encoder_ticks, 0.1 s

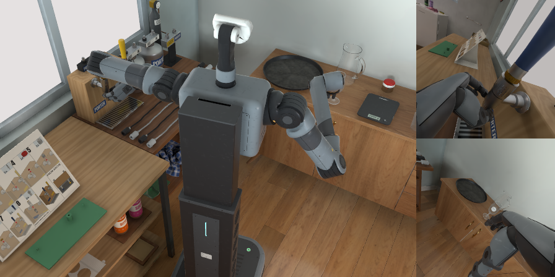R joints -1 37 -1 127 28 -83 22, 511 -324 211, 0 0 -100, 100 0 0, 96, tips 17 -13 122, 29 106 123, 6 107 125, -18 107 121. L joints 10 96 -52 112 53 -103 -124, 301 649 184, 12 85 -51, 99 -5 15, 9, tips 15 -28 123, 25 -62 125, 6 -45 64, -13 -42 57. Torso joints 724. Base. Camera -1064 -321 1395, 69 24 -68, 32 -95 -1
2040,2466,2034,3491,2364,1101,2296,96,17,-13,122,29,106,123,6,107,125,-18,107,121,2159,3142,1455,3323,2650,873,635,9,15,-28,123,25,-62,125,6,-45,64,-13,-42,57,724,0,0,2048

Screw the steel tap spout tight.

2038,2466,2035,3491,2364,1102,2296,96,17,-13,122,29,106,124,6,107,125,-18,107,121,2185,3113,1453,3288,2673,837,650,0,20,-45,119,23,-44,117,6,-45,64,-13,-43,57,724,0,0,2048
